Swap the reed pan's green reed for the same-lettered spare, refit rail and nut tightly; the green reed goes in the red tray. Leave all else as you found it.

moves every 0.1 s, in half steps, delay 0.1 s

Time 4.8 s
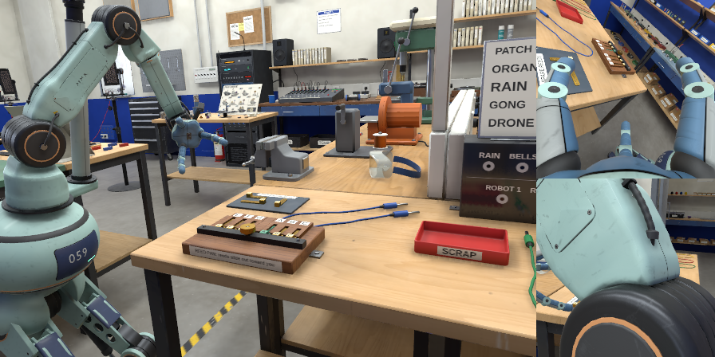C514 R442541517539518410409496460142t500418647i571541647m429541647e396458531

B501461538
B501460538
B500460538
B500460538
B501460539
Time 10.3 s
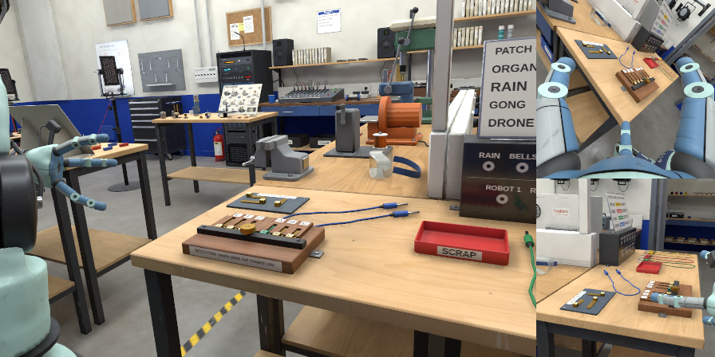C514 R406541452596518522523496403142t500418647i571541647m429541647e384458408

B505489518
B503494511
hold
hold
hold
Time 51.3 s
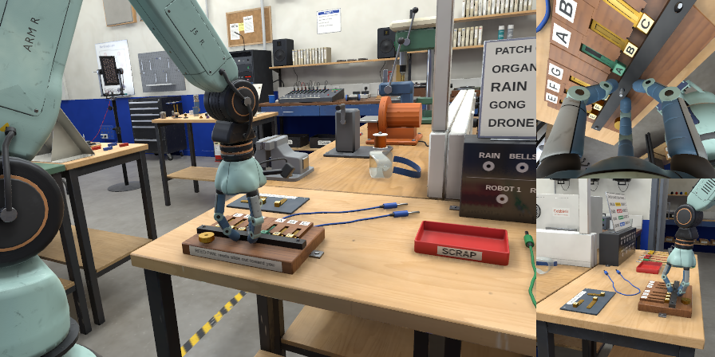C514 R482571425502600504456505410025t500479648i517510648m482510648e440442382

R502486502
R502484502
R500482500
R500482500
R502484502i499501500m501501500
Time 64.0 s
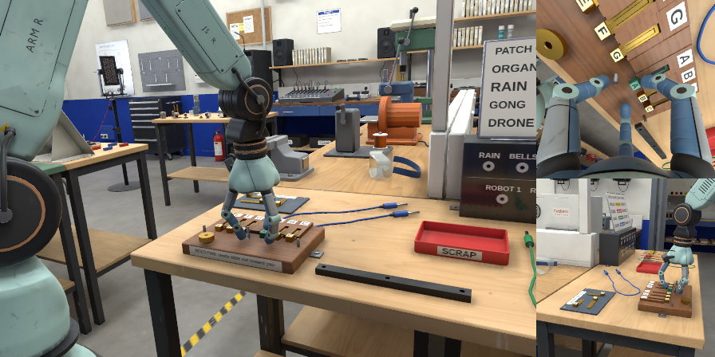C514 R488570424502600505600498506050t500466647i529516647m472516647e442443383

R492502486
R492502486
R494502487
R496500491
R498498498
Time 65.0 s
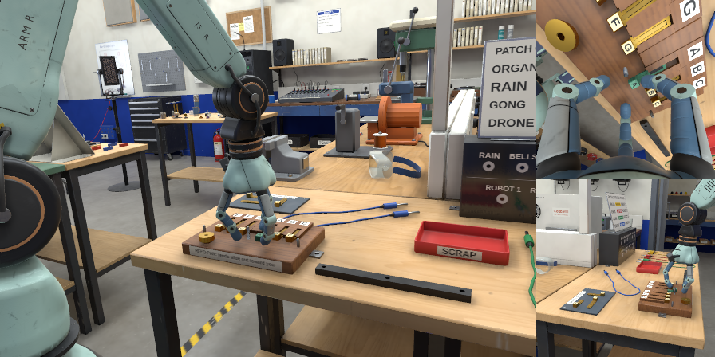C514 R487569421502600505600498506050t500466647i529516647m472516647e440441380

R500500500
Rt500507500i495497500m505497500
R502500502502500498500t500513500i489494500m510494500
R503500505505500497500t500512500m510494500
R503500507t500503499i496498499m504498499
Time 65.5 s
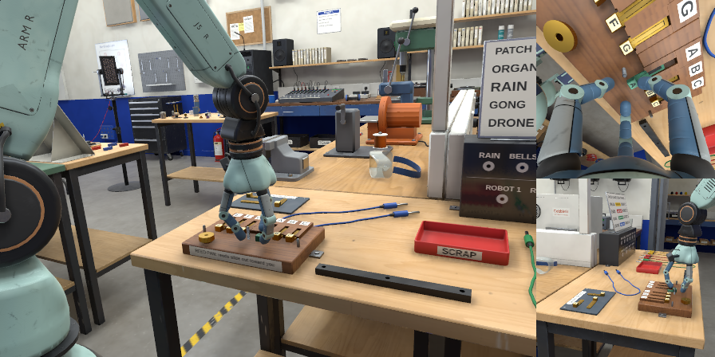C514 R487569421503600507600496506031t500478647i521512647m479512647e440441380

R503500507t500507497i492495496m508495496
R502502509t500503499i497499499m503499499
R503502507502500500500t500507498i494496498m506496498
R503500507t500508497i491495496m509495496
R503500507t500508496i490494495m510494495
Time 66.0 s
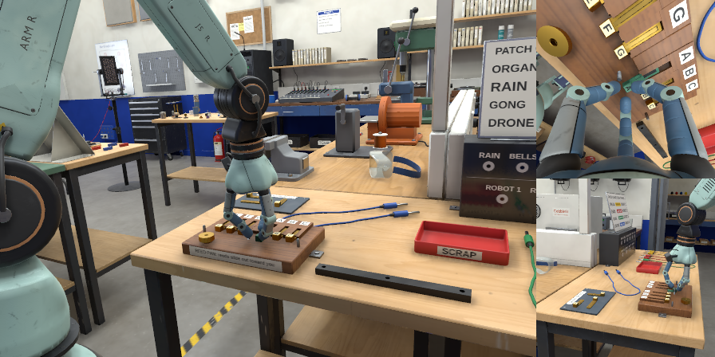C514 R488569423503600508600496506012t500486644i512507643m488507643e440442381

R503500505t500495502i505503503m495503503
Rt500492504i508505505
R500504500
R500508500
R498510498
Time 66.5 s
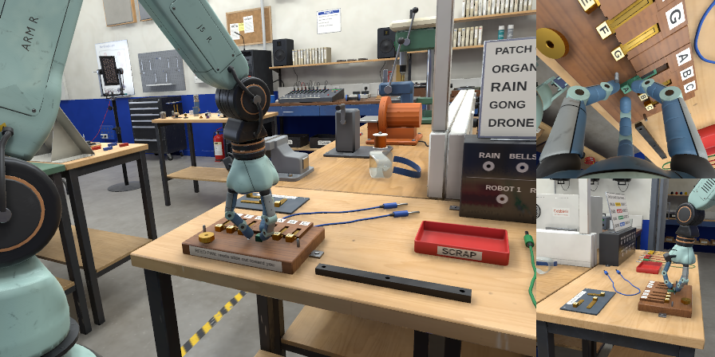C514 R488570424503600508600496506022t500481646i516509646m484509646e441442382

R499508496
R499506496
R498504498
hold
Rt500499500
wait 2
Rt500504500i496498500m504498500
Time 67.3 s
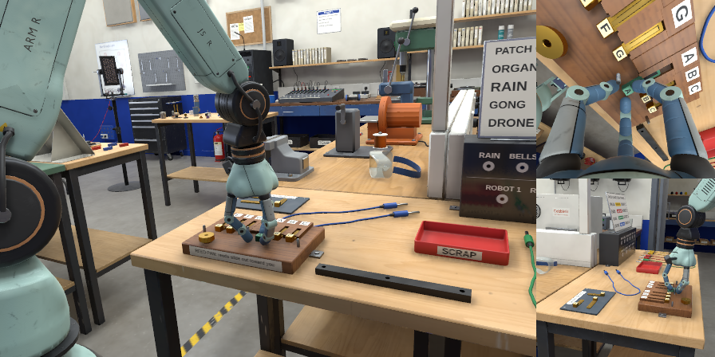C514 R488571423503600508600496506023t500481646i517510646m483510646e442442382

hold
Rt500504500i496497500m504498500
Rt500504500i496497500m504498500
Rt500499500i500499500m502499500
Rt500503499i496497498m504498498
Rt500506496i492495495m508495495
Rt500509496i489494494m510494494
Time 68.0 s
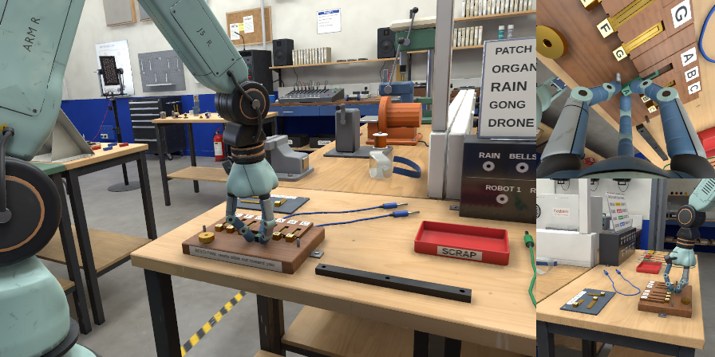C514 R488571423503600508600496506015t500484647i514508647m487507647e442442382

hold
hold
R491500484
R483498468
R484494465
R487486471
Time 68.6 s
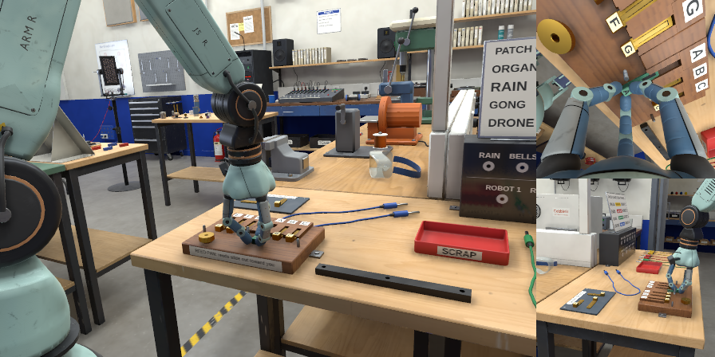C514 R486571420503600508600496506013t500486646i512508646m488507646e440441380

R491474482
R497460493500502500500
R504450499503506494500
R514446501506510487500
R529448499517520475500
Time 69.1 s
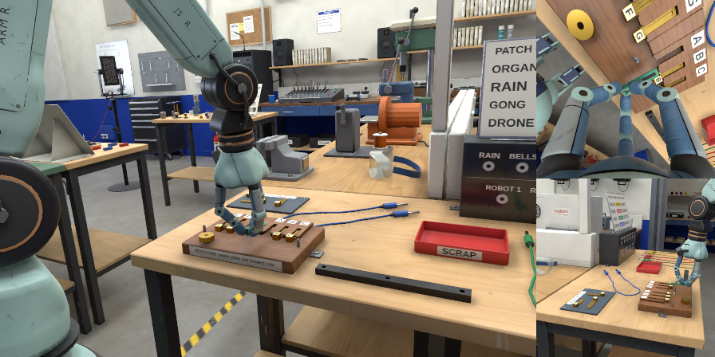C514 R485563416505599509600494504013t500486646i512508646m488507646e432438373

R547454501529532463500
R565462500536542458500
R581470501538550462500
R599478504533556478500
R613486507529558495500
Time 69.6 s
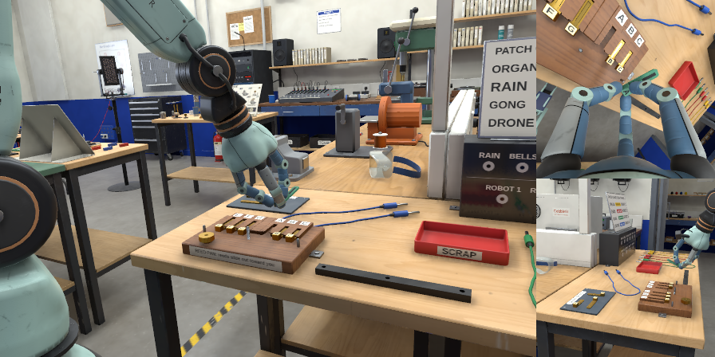C514 R500551416541587526589468467013t500486646i512508646m488507646e422435365

R621492506530558504500
R621498504530558504500
R618506502530554504500
R617512504527552507500
R621516504519550516500
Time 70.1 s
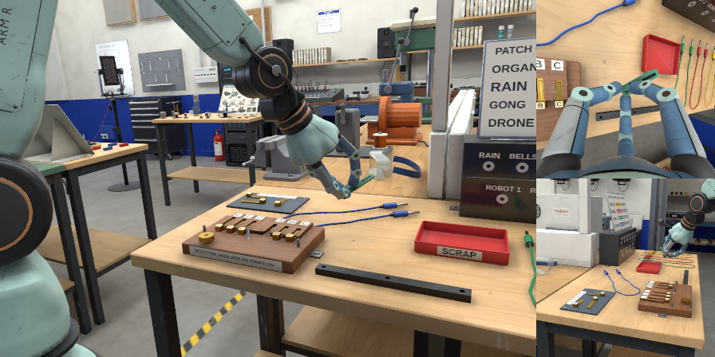C514 R532549418553581523558485420013t500485646i512508646m488507646e440440375

R621520504511548527500
R615522505503544541500
R607524506493540550500
R590526507490530545500
R578528506489522539500t500508496i492494495m509494494
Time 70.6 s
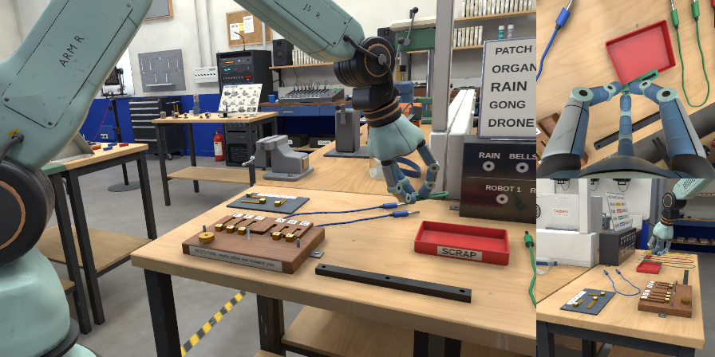C514 R562555420533594508519501402013t500485646i512508646m488507646e469456385

R566526504488516532500
R554524504492510521500
R538518503496504509500
R516508501
hold
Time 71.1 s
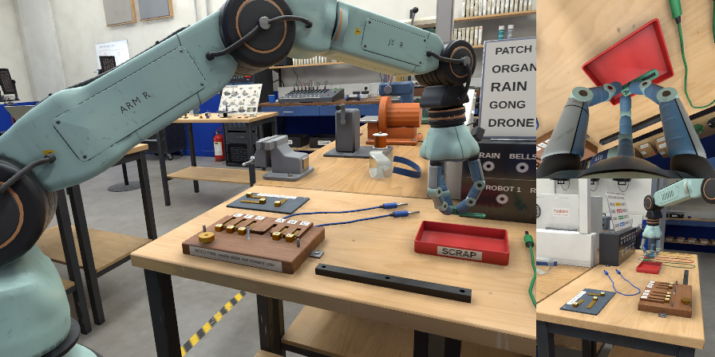C514 R578562420508600496506496400013t500486646i512507646m488507645e493485390

hold
R499514504500502498500
R499532508
R499544508
R499548504
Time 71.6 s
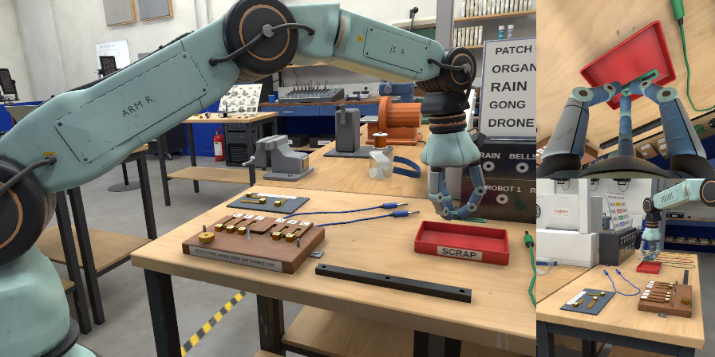C514 R578565421509600496505496400013t500486646i512507646m488507645e494486390

R500542502500502500500
R500532500
R500516500
R500504500
hold
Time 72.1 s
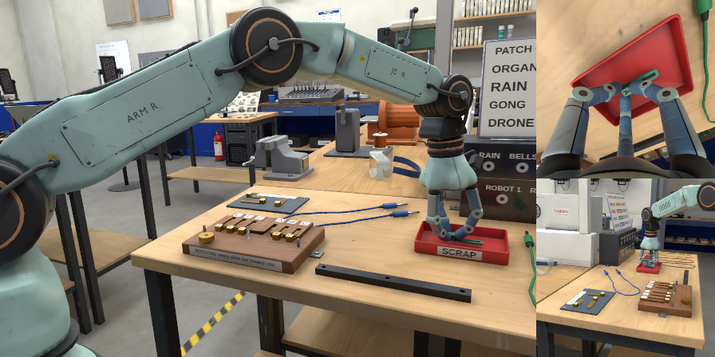C514 R578575422509600496504496400013t500486646i512507646m488507645e495490391

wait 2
R500504500
R500508500
R500512500
R500512500
R500512500
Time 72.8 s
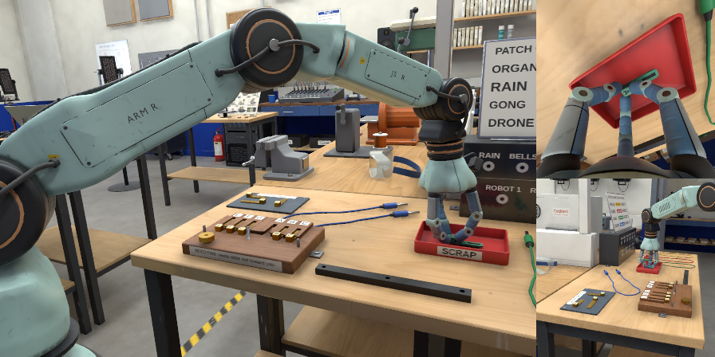C514 R578577422509600496504496400013t500486646i512507646m488507645e495490392

R500500500
hold
hold
hold
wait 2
Ri493495497m508494496
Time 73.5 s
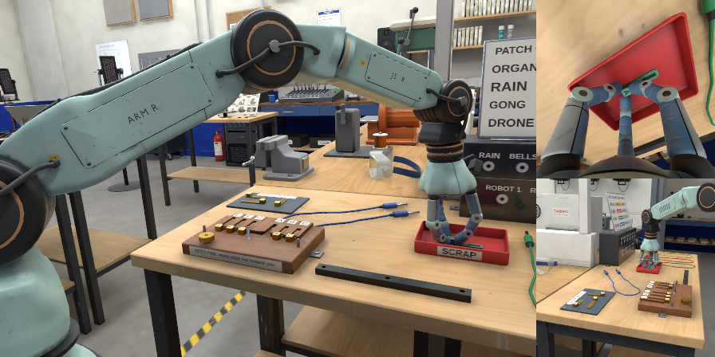C514 R578577422509600496504496400013t500486646i513508646m488507646e495490392

Rt500503499i497498499m504497499
Rt500499500i501500500m499500500
Rt500497500i502501500m498501500
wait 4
Ri501501500
R500488500
R500470500
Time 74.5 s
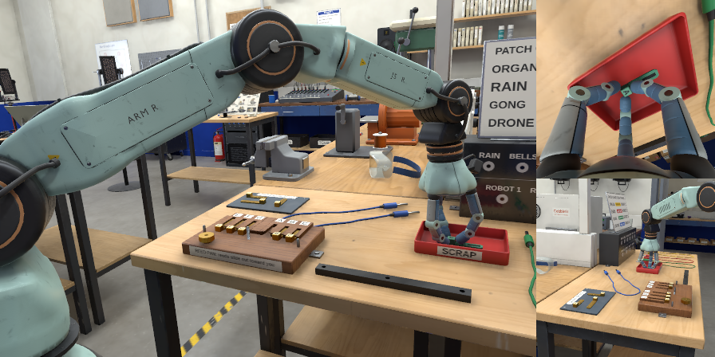C514 R578577422509600496504496400018t500483646i515509646m486508646e495490392

R500456500t500499500m499501500
R498450502500500498500i501500500m498501500
R488448508506498487500t500498501i501500501
R474446520514498470500i501500501m498501501
R456448530520498457500
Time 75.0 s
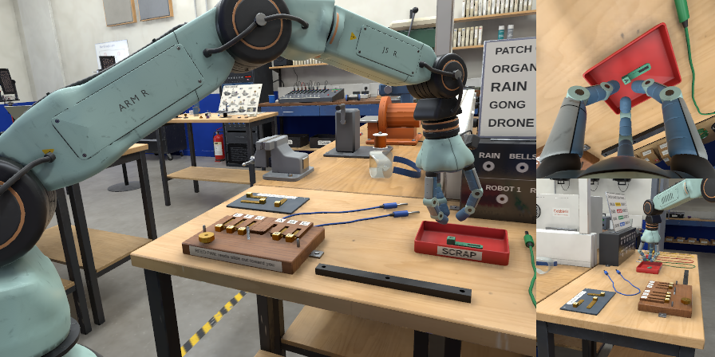C514 R576563424520598502505501400022t500481647i516509647m484509646e486475390

R444458540526496450500
R431466554530496451500
R421474563532496459500
R416480568527494475500
R416484570520494491500
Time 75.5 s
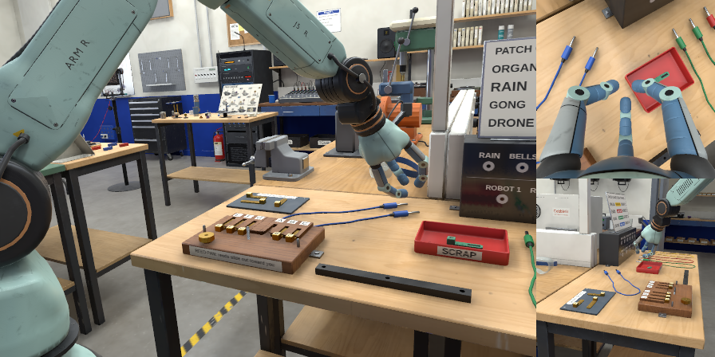C514 R558553440555579527513524404023t500480647i516509647m483510647e461453388

R417490572516494503500
R417494576513494506500
R416496578511494508500
R415500576510492510500
R415502576510492512500
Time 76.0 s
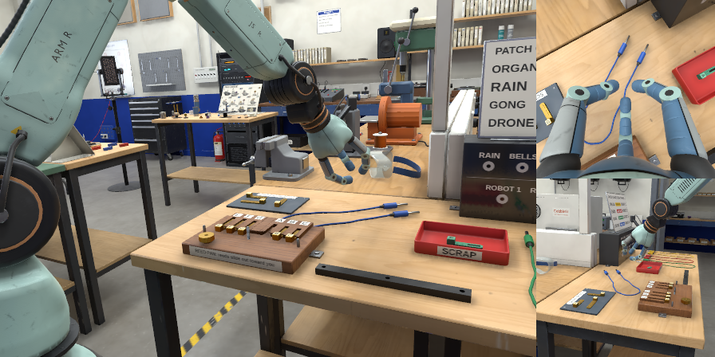C514 R537551458550578538516535408023t500480647i516509647m483510647e453449390

R414504578510494512500
R414506578510494512500
R414510578510494512500
R415512576501494516500
R416512578488494522500
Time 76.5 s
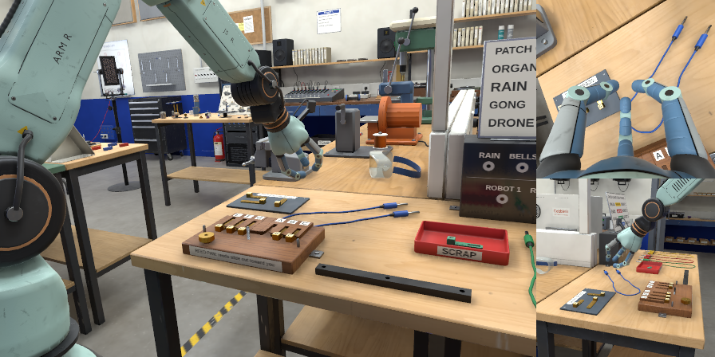C514 R511553480538580546516543411023t500480647i516509647m483510647e446450396

R416516580476496528500
R418518578468498529500
R423520577460500527500
R422524579452502526500
R425530574456502520500
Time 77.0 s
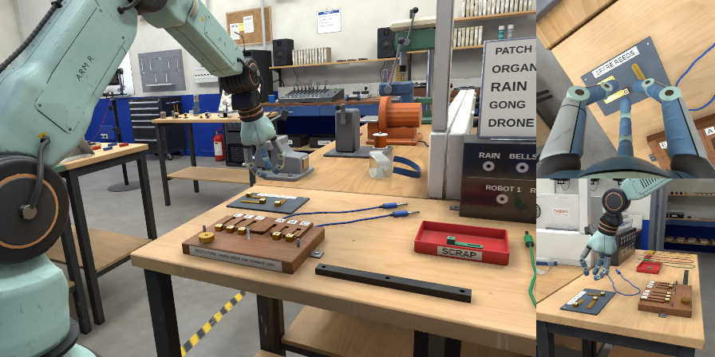C514 R491558499518596521510520402023t500480647i516509647m483510647e446459410

R433532565463500515500
R446526549476500510500
R461522533489500504500
R480512519496500501500
R493504507
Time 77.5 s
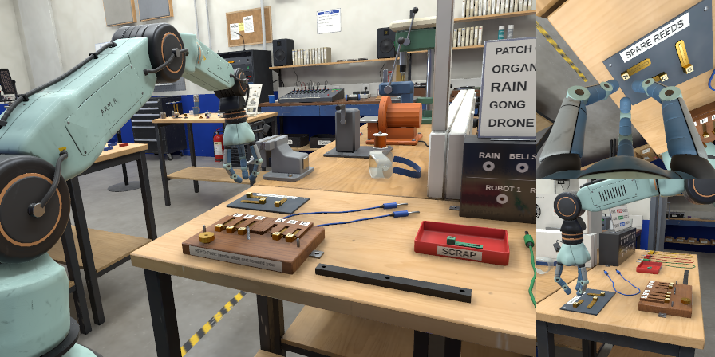C514 R475565512508600496509496400023t500480647i516509647m483510647e445485432

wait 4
R502500500
hold
R502500500
hold
hold
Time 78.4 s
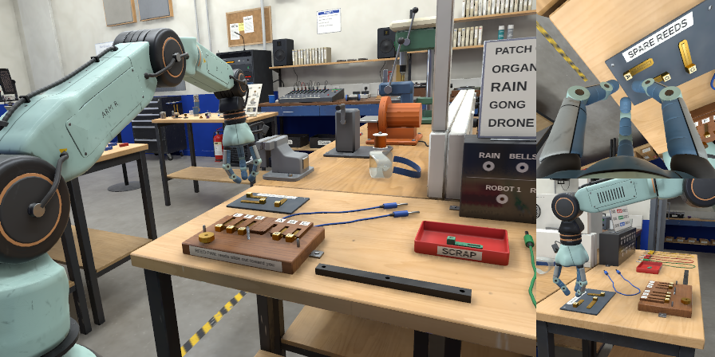C514 R475566512508600496508495400023t500480647i516509647m483510647e445487433

R502510500500502500500
R506522499
R508526499500502500500
R507526497500502500500
R505526497500502500500
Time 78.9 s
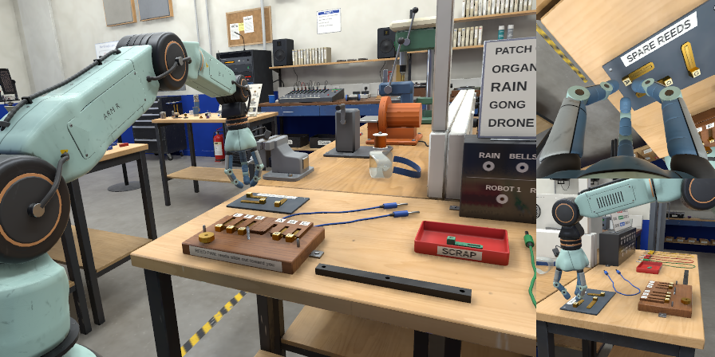C514 R477571512508600496507495400023t500480647i516509647m483510647e446489433

R504524499500502500500
R504518501500502500500
R502514500
R498510502
R496506501
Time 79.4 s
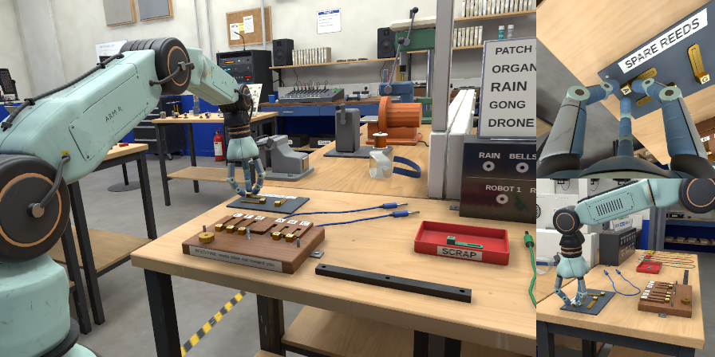C514 R477575512508600496505495400023t500480647i516509647m483510647e447491434

R496504501
R498504502
hold
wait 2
R500502500
R500504500
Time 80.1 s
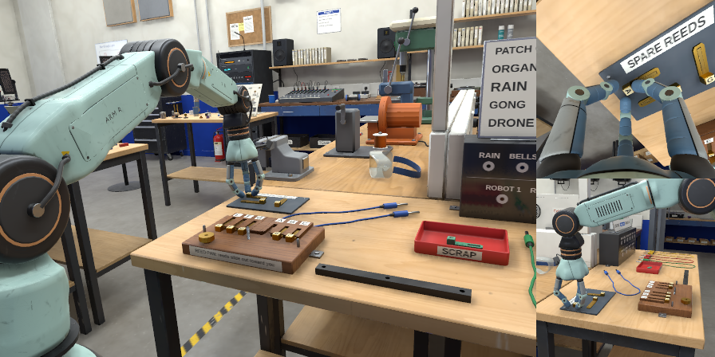C514 R477576512508600496505495400023t500480647i516509647m483510647e446491434

R500504500
R500500500i501500500
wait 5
Rt500506500i496498500m505498500
hold
Rt500506500i495498500m505497500
Rt500506500i497499500
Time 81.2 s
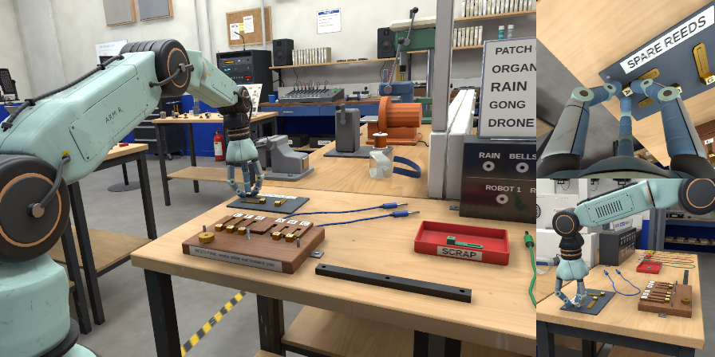C514 R477576512508600496505495400016t500485647i515508647m486508647e446491434

Rt500502498i497498498m503498498
Rt500505497i493496496m508496496
Rt500508495i489493493m512493493
Rt500509496i488494494m512493493
hold
hold
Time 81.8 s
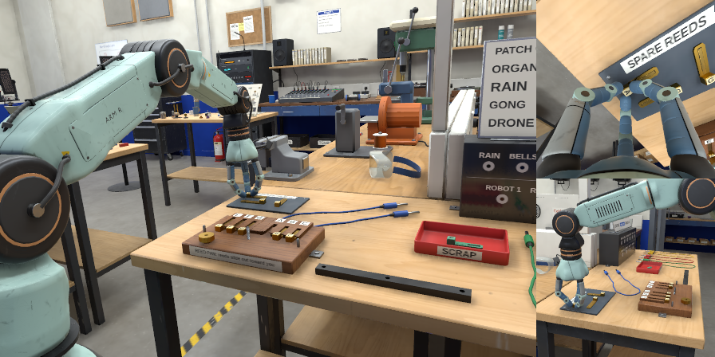C514 R477576512508600496505495400013t500487646i514507646m487507647e446492434

R500486500
R500472500
R498462498504498499500
R499460492509496498500
R501460482521492494500
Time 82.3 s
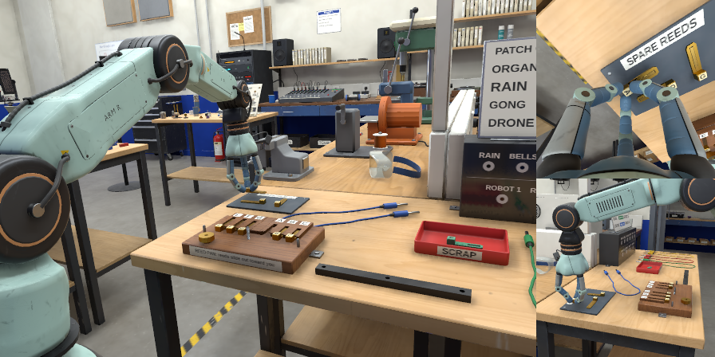C514 R477572512508600497506497400012t500487646i514507646m487507647e446488433

R504460468534484490500
R503462450546476484500
R503466438551472479500
R504470421546466472500
R507472408534460468500
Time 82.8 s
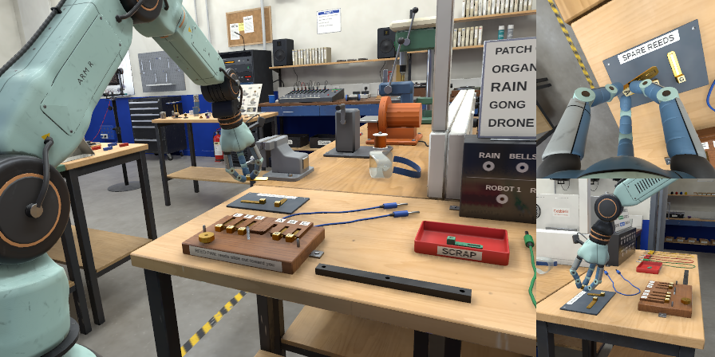C514 R478561503517593533524528407012t500487646i514507646m488508647e441459411

R509476396514458466500
R510480392494460466500
R510486394482460468500
R510490392477460469500
R510494390475460471500
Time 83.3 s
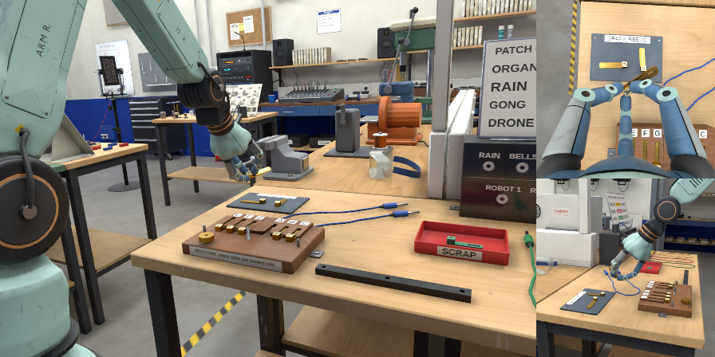C514 R480554476526582551566523428012t500487646i514507646m488508647e435443387

R508496390473460473500
R508500390471460472500
R508504392470462474500
R508508392464462483500i488496495
R508514394456462494500
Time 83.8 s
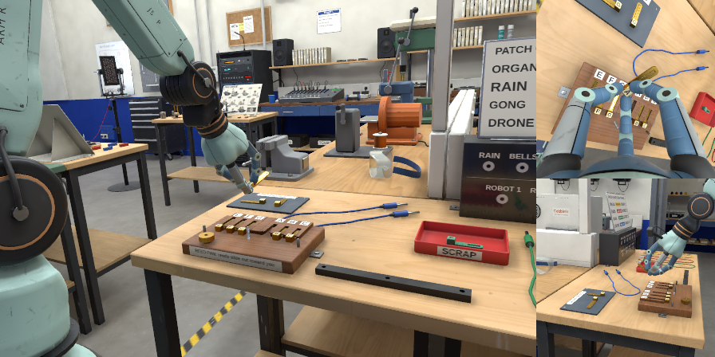C514 R482553446531585542590488457012t500487646i514507646m488508647e427436370

R509520398452460507500
R509526406452462519500
R506538422458466527500
R505546442469474527500
R504548468480486519500
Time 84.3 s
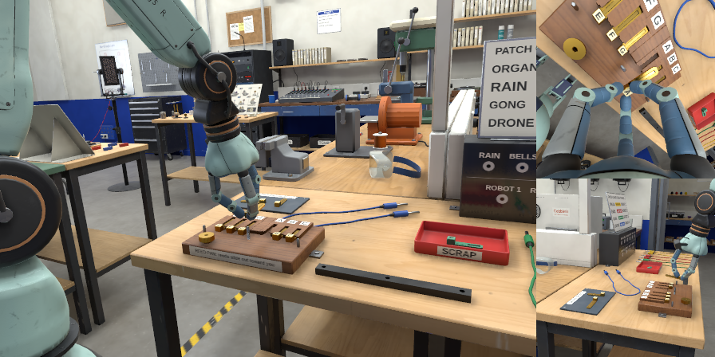C514 R483559419513598516599487498012t500488646i513508647m487508647e428436370

R502540488
R500522498498498502500
R498506500
hold
R500500500
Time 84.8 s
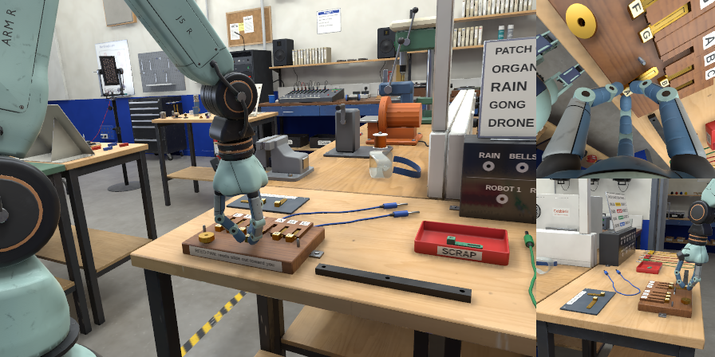C514 R484567415504600508600496506012t500488646i513508647m487508647e435439376

R502502502500502500500
R503514507500512502500
R506526511498520502500
R504520509498514502500
hold
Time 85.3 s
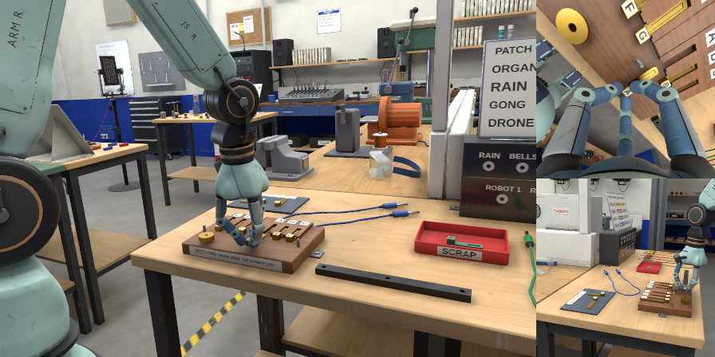C514 R484570416503600506600497498012t500488646i513508647m487508647e438440378

hold
hold
R503500505
R504500509
R504502509
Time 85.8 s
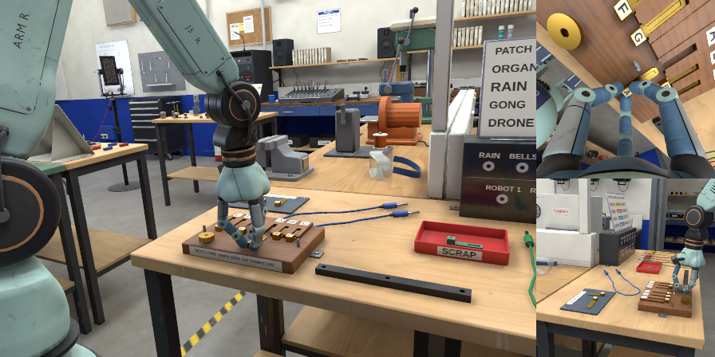C514 R484571416503600506600497496012t500488646i513507646m487508647e439441379

R504502509
R504500509
R504500509
R504502509
R504502509i489497495m513494493
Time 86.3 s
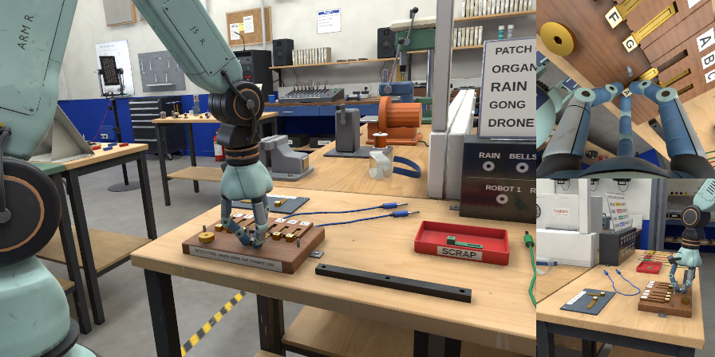C514 R486571419503600506600497496012t500488646i512507646m486508647e440441380

R504502509
R504502509
R504502509
R506502509
R506502509
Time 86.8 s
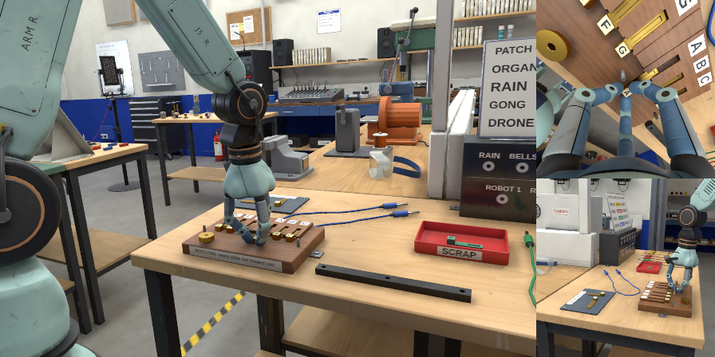C514 R487571421503600506600497496012t500488646i512507646m486508647e441442382

R504502509
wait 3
Rt500504498i495499498m507497497
Rt500499500i499500500m501500500
Rt500498500i502501500m498501500
Rt500496500i503502500m497502500
Ri503502500
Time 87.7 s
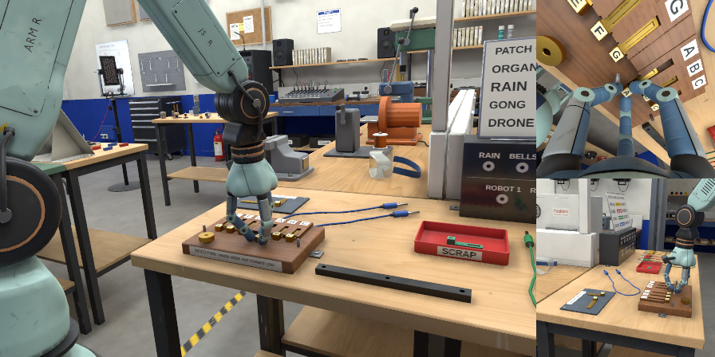C514 R488571423503600506600497496015t500486647i513507646m485508647e442442382

hold
Rm498501500
Ri502501501
Rm498501501
Rm498501501
R500494500i502502501
R499482496
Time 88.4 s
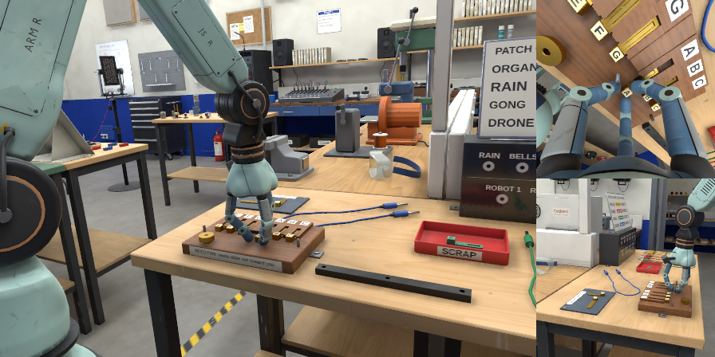C514 R488571423503600506600497496020t500483646i515509646m483510647e442442383

R491478482496494501500t500499500i500501500m501500500
R481488462489486504500i499499500m502499500
R481504460489486506500t500499500
R489518473493490505500t500499500i500499500
R496520489
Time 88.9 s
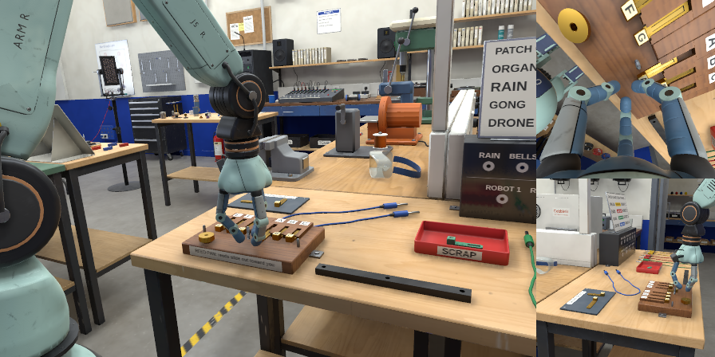C514 R484570415500600500600500506021t500482646i516509647m484510647e439441380

R498512498m500500499
hold
hold
R500500500
R502500502
R503500505
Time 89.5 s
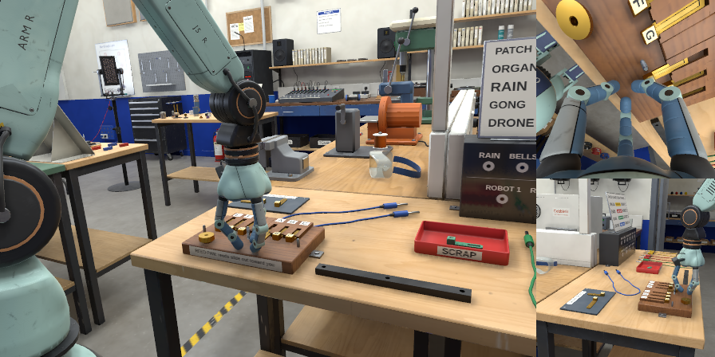C514 R484571415500600500600500506021t500482646i516509646m484510646e440441380

R504500509
R504500509
R504500509
R504500509
R504500509
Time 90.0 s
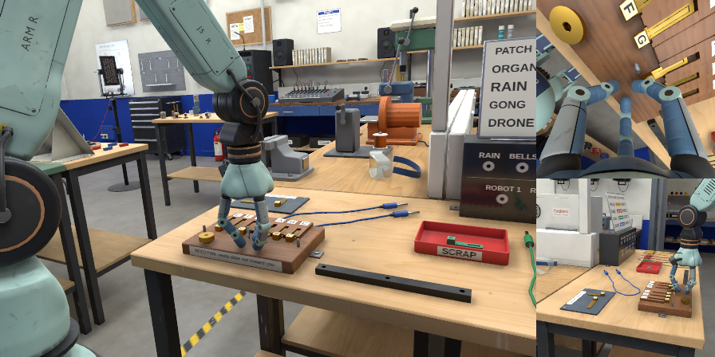C514 R485571417500600500600500506021t500482646i516509646m484510646e441442381

R504500509
R504500509
R504500509
R504500511
R504500511
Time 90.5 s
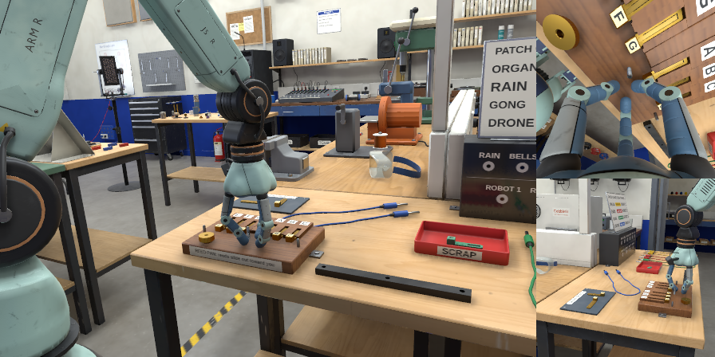C514 R486571420500600500600500506020t500482646i515508646m484510646e442443383

R504502509
R504502509i503502501
R500500500i505503502
Ri507504503
Ri507504503
